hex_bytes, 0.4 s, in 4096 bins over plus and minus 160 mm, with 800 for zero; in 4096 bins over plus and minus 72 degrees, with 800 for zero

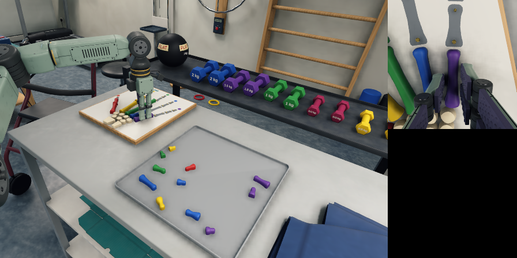R -163 466 794, 0 100 0, 57 0 -82, 20. Base. Camera 511, 3 55 83, 100 -5 0

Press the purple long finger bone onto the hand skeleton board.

8A2A086378018016DDC0D800800800
